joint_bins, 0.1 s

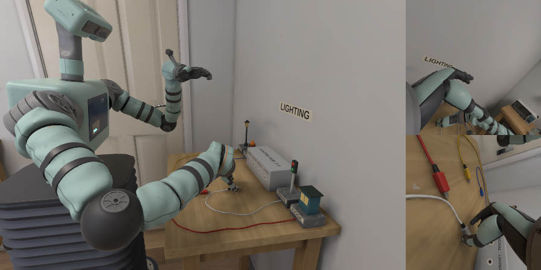R joints 49 55 -45 101 92 -53 -42, 544 -145 868, 48 5 -88, 0 100 5, 17, tips 13 18 104, 13 59 105, 5 37 62. L joints 59 20 -11 126 -148 84 -109, 431 -40 1225, -19 -97 -14, -98 19 0, 81, tips 13 10 103, 18 -89 104, 3 -89 105. Torso joints 228. Base. Camera 365 -728 1248, 13 94 -31, 99 -14 -2

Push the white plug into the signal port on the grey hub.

127 128 128 127 128 129 127 35 128 129 128 128 127 128 128 128 128 128 128 128 128 128 128 128 255 128 128 128 128 128 128 128 128 128 128 128 128 128
